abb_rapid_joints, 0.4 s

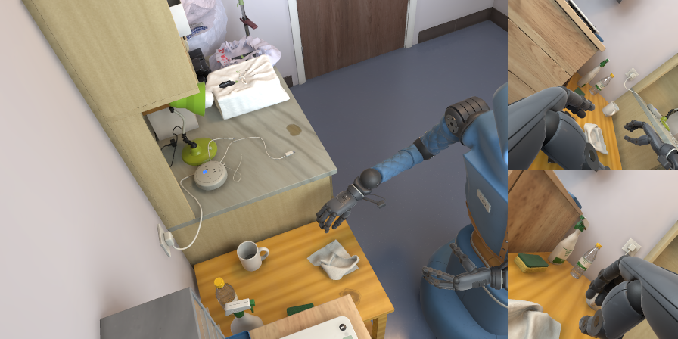R joints 14 30 -9 121 16 -43 16, 597 -255 643, 48 11 -87, 85 18 50, 25, tips 17 26 124, 25 68 125, 6 68 125, -15 69 121. L joints -28 12 -26 141 17 -17 62, 354 20 706, 32 -94 -13, -94 -33 12, 96, tips 17 13 122, 29 -106 124, 6 -107 125, -18 -107 121. Torso joints 133. Camera 857 520 1914, -5 -67 -74, -94 28 -19
T_ROB_R: MoveAbsJ [13.7,30.4,-8.6,121.3,16.0,-43.3,15.6], vmax, fine, tool0;
T_ROB_R: g_MoveTo 25.3;
T_ROB_R: Set_thumb [16.5,25.9,123.8];
T_ROB_R: Set_index [25.4,67.7,124.9];
T_ROB_R: Set_middle [5.6,67.6,124.6];
T_ROB_R: Set_ring [-14.5,68.6,121.2];
T_ROB_L: MoveAbsJ [-28.1,11.9,-26.4,141.1,17.5,-17.0,62.1], vmax, fine, tool0;
T_ROB_L: g_MoveTo 96.0;
T_ROB_L: Set_thumb [16.8,12.6,122.0];
T_ROB_L: Set_index [29.1,-105.9,123.5];
T_ROB_L: Set_middle [5.6,-106.9,124.6];
T_ROB_L: Set_ring [-18.0,-107.0,121.0];
Set_torso [132.7];

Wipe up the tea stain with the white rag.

T_ROB_R: MoveAbsJ [18.2,30.6,-11.3,117.7,17.7,-47.1,14.9], vmax, fine, tool0;
T_ROB_R: g_MoveTo 25.5;
T_ROB_R: Set_thumb [16.6,25.6,123.9];
T_ROB_R: Set_index [25.0,68.4,125.2];
T_ROB_R: Set_middle [5.6,67.7,124.7];
T_ROB_R: Set_ring [-14.4,68.5,121.2];
T_ROB_L: MoveAbsJ [-28.0,11.9,-26.4,141.0,17.5,-17.0,62.1], vmax, fine, tool0;
